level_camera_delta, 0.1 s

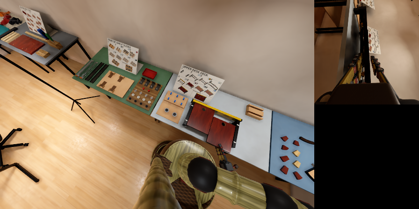R 535 982 35, -15 0 99, 0 -100 0, 28. Base. Camera 1054, 0 91 41, 100 0 0

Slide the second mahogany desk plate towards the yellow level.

R500500500500500500472 B500500500
